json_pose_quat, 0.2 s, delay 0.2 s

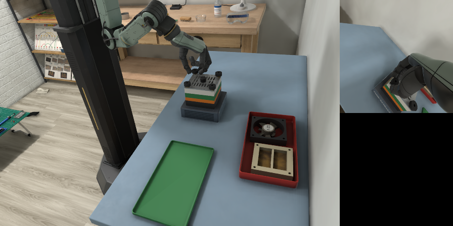R 458 -16 153, 0 -1 -100, 89 45 0, 24, tips 19 35 148, 31 77 150, 8 79 150, -13 48 79. Camera 876 -818 623, -46 66 -60, 86 50 -12
{"arm": {"position": [0.458, -0.016, 0.153], "rotation": [0.003, 0.524, 0.852, -0.002], "gripper": 0.024, "thumb": [0.019, 0.035, 0.148], "index": [0.031, 0.077, 0.150], "middle": [0.008, 0.079, 0.150], "ring": [-0.013, 0.048, 0.079]}}

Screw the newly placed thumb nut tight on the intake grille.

{"arm": {"position": [0.458, -0.017, 0.153], "rotation": [-0.001, 0.377, 0.926, 0.000], "gripper": 0.008, "thumb": [0.021, 0.049, 0.145], "index": [0.030, 0.069, 0.148], "middle": [0.008, 0.071, 0.148], "ring": [-0.013, 0.048, 0.078]}}
